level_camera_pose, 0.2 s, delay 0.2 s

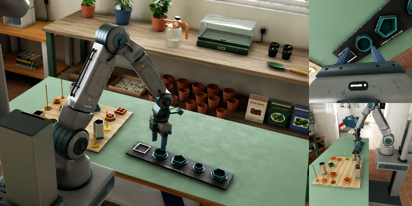R 79 976 1385, 0 100 0, 48 0 -88, 65. Base. Camera 1047, 3 49 87, 100 -6 0
R520744596500600500548500412065 B500500500

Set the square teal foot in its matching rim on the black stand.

R504739613500600500545500411060
